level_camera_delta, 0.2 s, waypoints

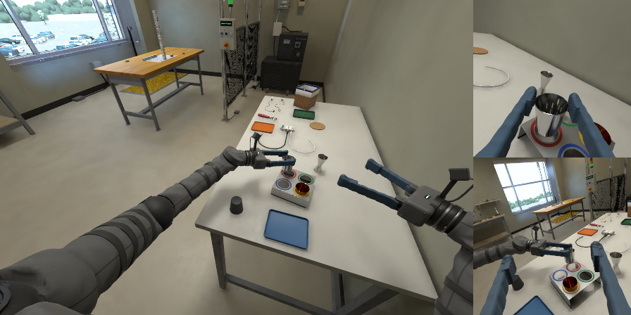R 331 357 367, -54 10 83, 84 8 54, 124. L 218 509 613, 96 16 21, 24 -12 -96, 52. Camera 637, 0 64 77, 100 0 0

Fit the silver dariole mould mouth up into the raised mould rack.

R500500500 L512497491513509496490
